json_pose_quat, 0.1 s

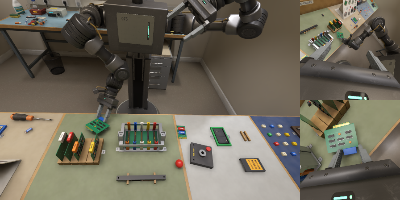R 564 -129 22, 64 -27 -72, -53 -83 -17, 50. L 452 199 472, 26 -77 -58, -79 -51 33, 110. Base. Camera 1013 110 639, -71 1 -71, -5 100 7
{"right": {"position": [0.564, -0.129, 0.022], "rotation": [0.028, 0.882, -0.290, 0.371], "gripper": 0.050}, "left": {"position": [0.452, 0.199, 0.472], "rotation": [0.339, 0.814, -0.358, 0.307], "gripper": 0.110}, "base": [0.000, 0.000, 0.000]}

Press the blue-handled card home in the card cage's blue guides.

{"right": {"position": [0.565, -0.129, 0.023], "gripper": 0.010}}
